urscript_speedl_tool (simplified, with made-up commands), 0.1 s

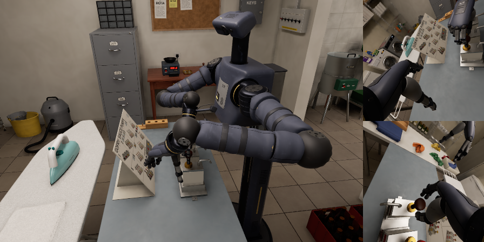R 19 588 860, 0 100 -1, -30 -1 -95, 45, tips 15 16 124, 23 77 126, 6 77 125, -10 40 66, -21 39 59. L -55 495 609, 0 100 0, 70 0 -71, 96, tips 15 12 123, 21 -106 124, 4 -106 125, -13 -107 122, -28 -104 102. Base. Camera 807, -1 46 89, 100 2 0

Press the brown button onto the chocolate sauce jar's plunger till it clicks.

right: speedl(in_tool([-0.167, -0.105, -0.079, 0.00, 0.00, 0.00]), a=5)
right: rq_move(135)
right: set_thumb([0.000, 0.000, 0.000])
right: set_index([0.000, 0.000, 0.000])
right: set_middle([0.000, 0.000, 0.000])
right: set_ring([0.000, 0.000, 0.000])
right: set_little([0.000, 0.000, 0.000])
left: speedl(in_tool([0.000, 0.000, 0.000, 0.00, 0.00, 0.00]), a=5)
left: rq_move(0)
left: set_thumb([0.000, 0.000, 0.000])
left: set_index([0.000, 0.000, 0.000])
left: set_middle([0.000, 0.000, 0.000])
left: set_ring([0.000, 0.000, 0.000])
left: set_little([0.000, 0.000, 0.000])
set_base([0.000, 0.000, 0.00])
